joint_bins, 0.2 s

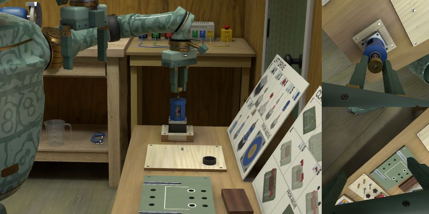R joints 141 9 -92 87 -91 118 -140, 411 17 338, 0 0 -100, 0 100 0, 110. L joints 75 98 -54 108 139 -122 -142, 368 521 165, -1 -1 -100, -28 -96 1, 27. Torso joints 247. Base. Camera 1180 -915 565, -50 82 -27, 85 52 1

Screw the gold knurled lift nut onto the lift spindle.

128 128 128 128 128 128 128 255 128 128 128 128 128 128 128 84 128 128 128 128
